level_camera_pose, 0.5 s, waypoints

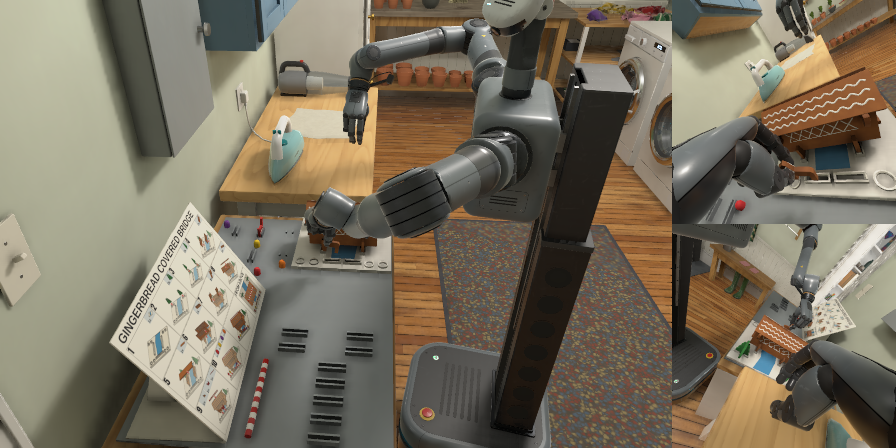R 64 629 1395, 0 100 0, -28 0 -96, 24, tips 17 27 123, 25 67 125, 6 67 124, -13 40 67. L -34 746 1028, 2 99 15, 39 13 -91, 0, tips 16 -37 123, 24 -54 125, 6 -44 64, -13 -42 57. Base. Camera 1638, 0 56 83, 100 1 0
R516657599500600500472500404024t500500500i500500500m500500500r500500500 L492687507502599515539513409000t500500500i500500500m500500500r500500500 B500500500

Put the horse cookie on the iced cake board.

R516657599500600500472500404023 L492695511502599516539514409000t503491497i499509497m500499499r500499499
